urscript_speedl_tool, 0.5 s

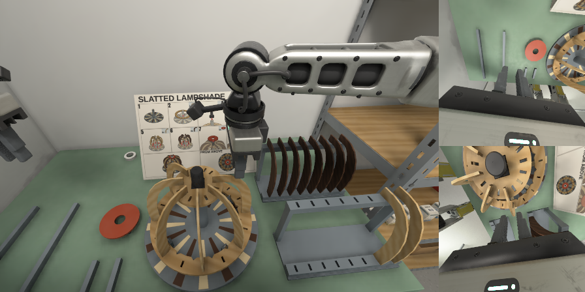R 41 281 278, 0 100 1, -7 -1 100, 21. L -406 235 271, 0 100 0, 100 0 -6, 18. Base. Head 2 38. Camera 507, 0 62 78, 100 0 0

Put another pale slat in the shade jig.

speedl(in_tool([-0.190, -0.047, -0.034, 0.01, 0.00, 0.90]), a=5) # right
rq_move(207) # right
speedl(in_tool([0.000, 0.000, 0.000, 0.00, 0.00, 0.00]), a=5) # left
rq_move(212) # left
set_base([0.000, 0.000, 0.000])
set_head([0.00, 0.00])
